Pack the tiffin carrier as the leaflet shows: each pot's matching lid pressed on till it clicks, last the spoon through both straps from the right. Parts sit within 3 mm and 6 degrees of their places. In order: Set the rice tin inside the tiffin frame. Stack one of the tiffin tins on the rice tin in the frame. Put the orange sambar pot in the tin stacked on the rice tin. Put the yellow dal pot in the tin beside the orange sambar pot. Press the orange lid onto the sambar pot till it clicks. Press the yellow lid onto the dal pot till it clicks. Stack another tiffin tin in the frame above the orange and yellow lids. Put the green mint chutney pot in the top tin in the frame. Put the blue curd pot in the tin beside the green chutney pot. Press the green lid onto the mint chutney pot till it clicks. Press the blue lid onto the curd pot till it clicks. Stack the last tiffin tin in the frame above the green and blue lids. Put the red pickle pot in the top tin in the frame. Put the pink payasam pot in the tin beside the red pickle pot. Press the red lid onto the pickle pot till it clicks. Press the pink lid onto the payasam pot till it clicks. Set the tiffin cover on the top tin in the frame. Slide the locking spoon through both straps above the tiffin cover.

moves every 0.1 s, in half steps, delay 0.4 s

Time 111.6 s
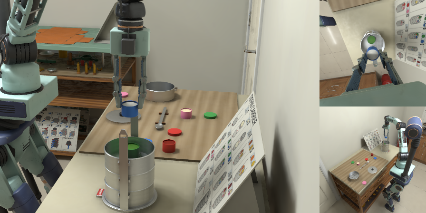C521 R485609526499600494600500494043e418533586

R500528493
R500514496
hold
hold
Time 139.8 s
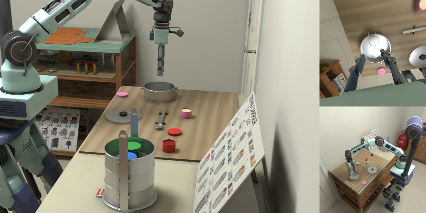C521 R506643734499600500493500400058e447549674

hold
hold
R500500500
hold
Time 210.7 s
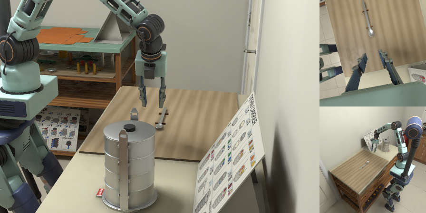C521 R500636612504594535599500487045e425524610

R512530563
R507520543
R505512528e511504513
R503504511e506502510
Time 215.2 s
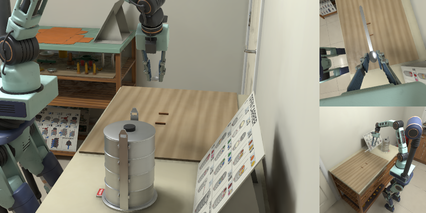C521 R501609605506591542599499487027e420521610

R498476480
R497486489
R499494495
hold
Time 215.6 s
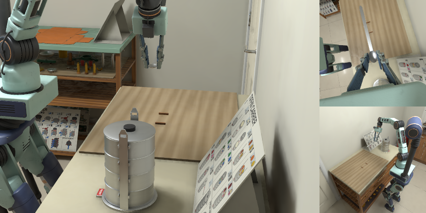C521 R499595593506591542599500487027e419521607

hold
hold
hold
B500497500
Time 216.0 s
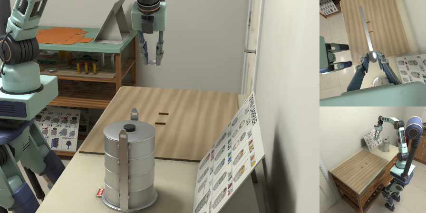C521 R499593591506591542599500487027e419522606

B500493500
B500490500
B500487500
B499484500
B499481500
B499478500
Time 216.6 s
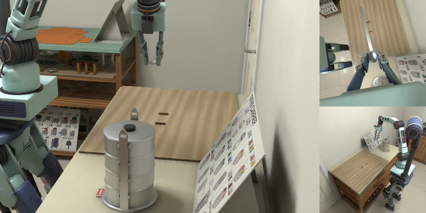C521 R499593590506591541599500487027e419522605

B500475500
B500473500
B499471500
B499469500
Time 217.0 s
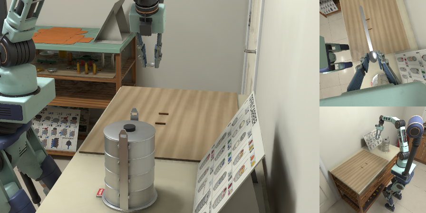C521 R497593582506591542599500487027e417522596

B499466500
R501500498 B499465500
B499464500
B499463500
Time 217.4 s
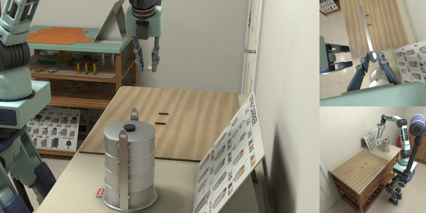C521 R496593572506591542599500487027e416522587

B499461500
B499461500
B499460500
B499460500
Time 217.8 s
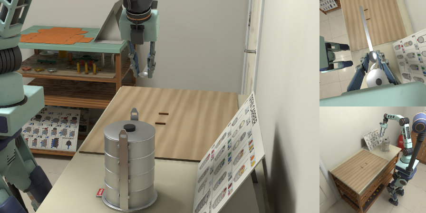C521 R493593557506591542599500487027e413522572

B499461500
B499462500
B499463500
B499463500
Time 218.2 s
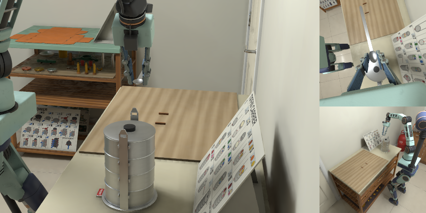C521 R490593541506591542599500487027e410522555

B499464500
B499466500
B500469500
B500471500
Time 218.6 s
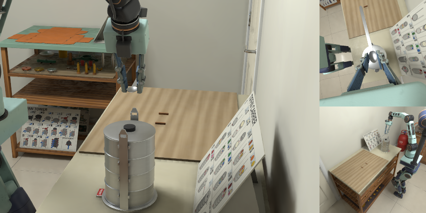C521 R487593524506591542599500487027e407522539

B499472500
B499475500
B499478500
B500481500
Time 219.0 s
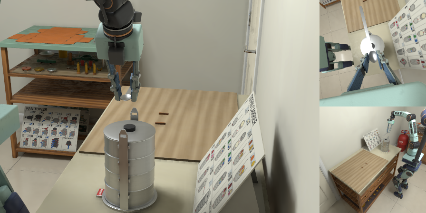C521 R484593508506591542599500487027e404522521

B500483500
B500487500
B499490500
B500493500
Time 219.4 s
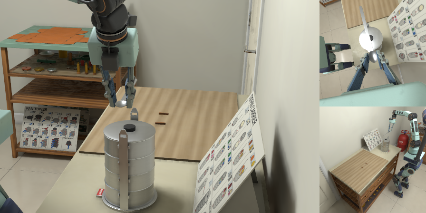C521 R482593498506591542599500487027e402522513

hold
hold
hold
hold
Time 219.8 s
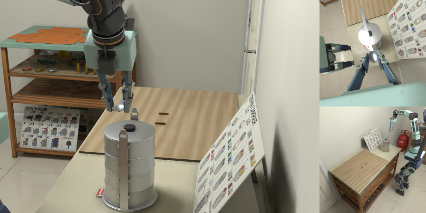C521 R481593492506591542599500487027e401522507

hold
R496500479
R493498457
R487498426
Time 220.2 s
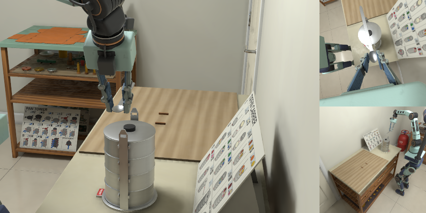C521 R481593492506591542599500487027e401522507

R484498408
R483500398
R482506395
R482526399
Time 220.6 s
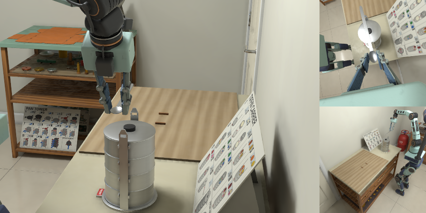C521 R480593487506591541599500487027e402523505

R484550412500502500500
R488570440
R496578467
R500572488
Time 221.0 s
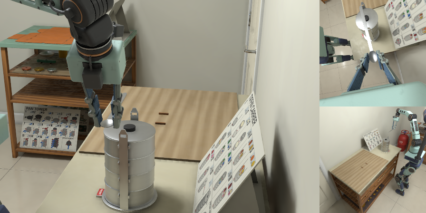C521 R477593466506591542599500487027e406531493

R499560497500500500500
R500542500
R500526500
R499514502
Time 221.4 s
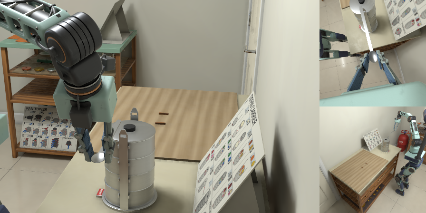C521 R475606452506590542599500486027e408540484

R500504500
hold
hold
hold
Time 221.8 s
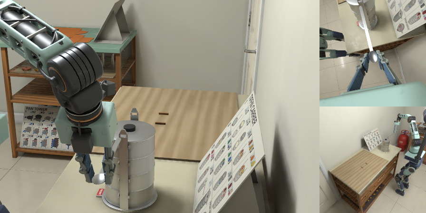C521 R475617452506590542599500486027e408541483

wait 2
R501500503
R503500506
R506500510
R505500512500502500500
R503500511
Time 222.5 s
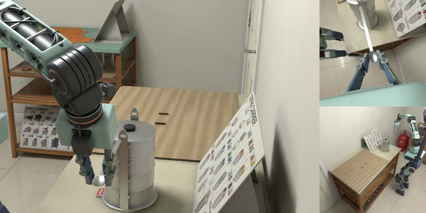C521 R475617452506591542599500486027e408541483

R503500511
R503500511
R501500510
R501498510
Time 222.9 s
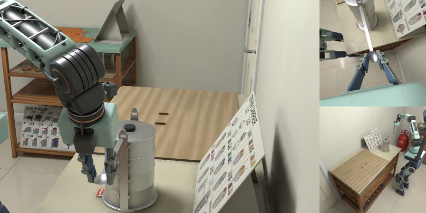C521 R475617454506591542599500485027e408540484

R501498510
R503500511
R503500511
R501500510
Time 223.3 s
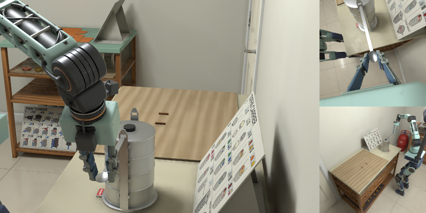C521 R476617456506591542599500485027e408539485

R501500510
R500500507
hold
hold
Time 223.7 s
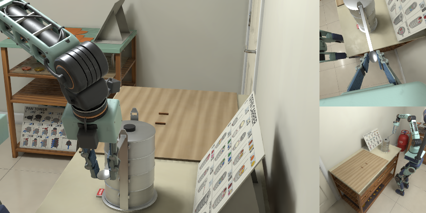C521 R476617459506591542599500485027e408537487

R500500500
hold
R501500510
R503500527
R507498548
R509498561
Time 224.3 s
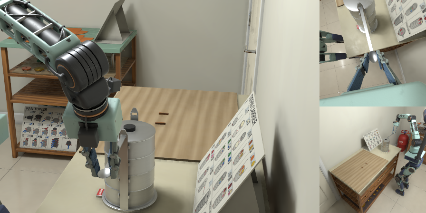C521 R476617460506591542599500485027e407537487

R510498566
R510500566
R510500563
R507498560
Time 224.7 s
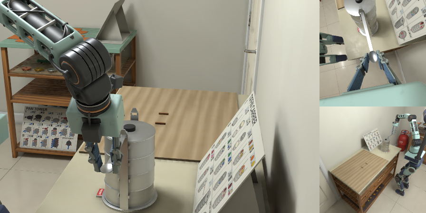C521 R477617467506591542599500485027e407534490

R506498550
R506500534
R503500518
R500500507
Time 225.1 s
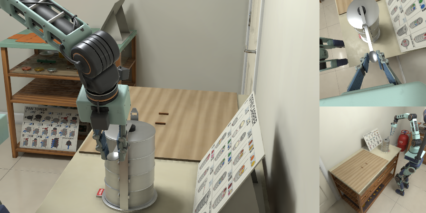C521 R479617481506591542599500485027e405529497

hold
hold
hold
R501500503
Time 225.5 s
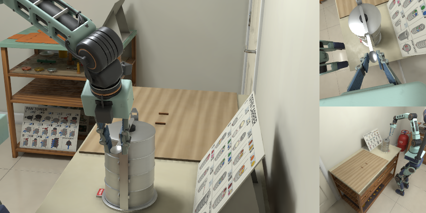C521 R480617487506591542599500485027e404526501

R502500508
R502500513
R502500513
R500498512500498500500
R501498510
R501500510
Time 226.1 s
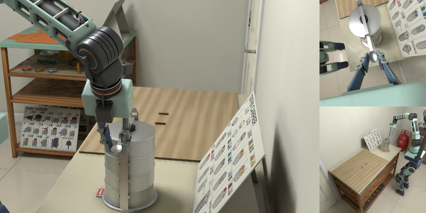C521 R480617489506590542599500485027e404526501

R501500510
R500500512
R502500513
R503500511
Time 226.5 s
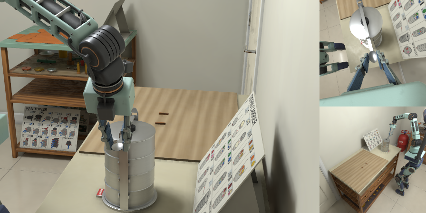C521 R481617491506591542599500486027e404525502

R503500511
R500500512
R500500512
R500500512
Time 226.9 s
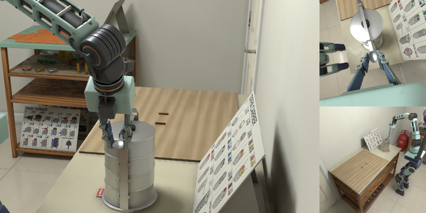C521 R481617494506591542599500486027e404525503

R503500511
R503498511
R503498511
R500500512
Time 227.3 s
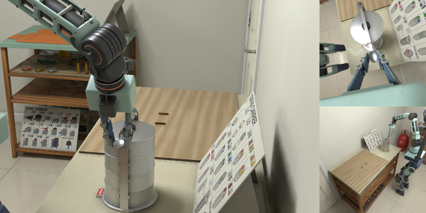C521 R481617496506591542599500486027e403524504

R501500510
R501500510
R501500510
R502500513
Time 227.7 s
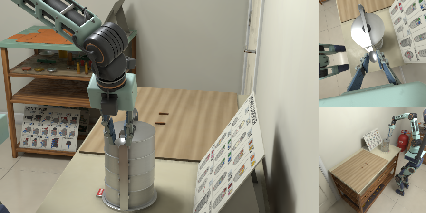C521 R482617498506591542599500486027e403524505

R502500513
R500500512
R501500510
R501500510
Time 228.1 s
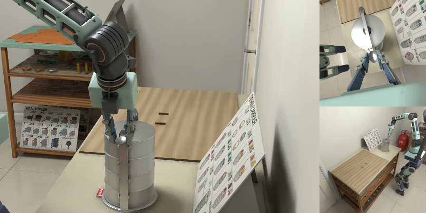C521 R482617501506591542599500486027e403523506

R500500500
hold
hold
hold
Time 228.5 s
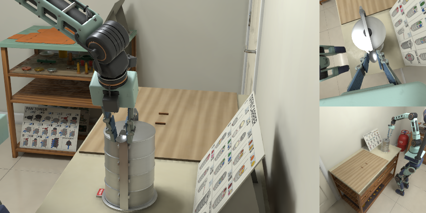C521 R482617502506591542599500486027e403523507

hold
hold
R500500496
R499502490
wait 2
R500500500
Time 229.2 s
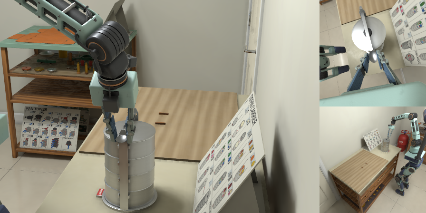C521 R482617502506591542599500486027e403523507

hold
R500500500500500500540
R500500500500500500540
R500500500500500500540
R500500500500500500540
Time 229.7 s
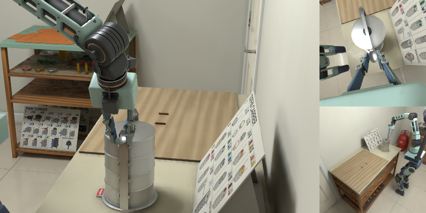C521 R482617501506591542599500486027e403523506

R500500500502500501540
R500500500502500501540
R500500500500500500540
R500498500500500500540
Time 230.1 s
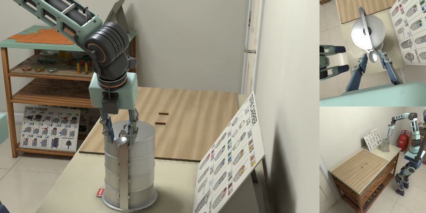C521 R482618501506591542599500486048e403523506

R500498500500500500534
hold
hold
hold
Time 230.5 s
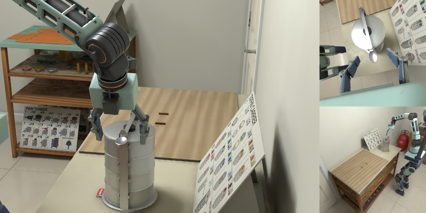C521 R482618501506590543599500486104e403523506

hold
hold
R498498499
R498482492
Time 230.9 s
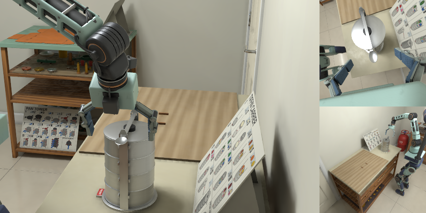C521 R482617501506590543599500486138e403523506

R496464484
R488448477
R479438476
R463438484
R451444493
R448452498
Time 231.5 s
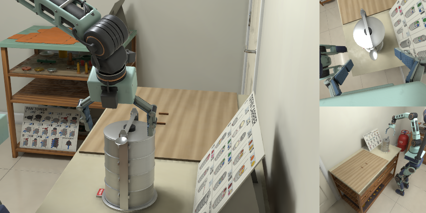C521 R481612499506590542599500486138e402523506

R454462499
R466474499
R479482500
R490492501
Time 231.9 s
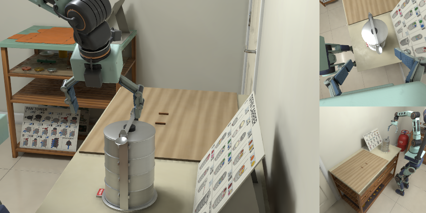C521 R471598496506590542599500486138e393517510

R496498500
R498502499500500500500
hold
hold
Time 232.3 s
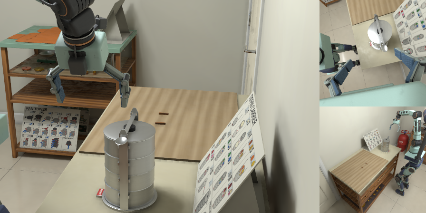C521 R466594495506590542599500486138e389515513

hold
hold
hold
hold
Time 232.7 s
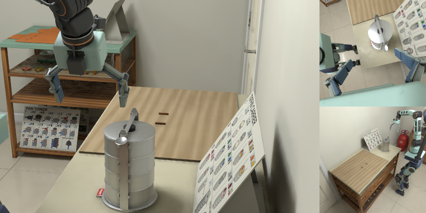C521 R466594495506590542599500486138e389515513

hold
hold
hold
hold
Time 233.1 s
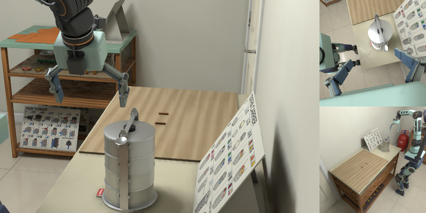C521 R466594495506590542599500486138e389515513

hold
hold
hold
hold
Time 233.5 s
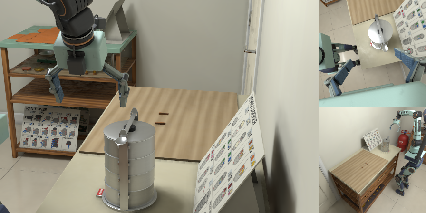C521 R466594495506590542599500486138e389515513

done
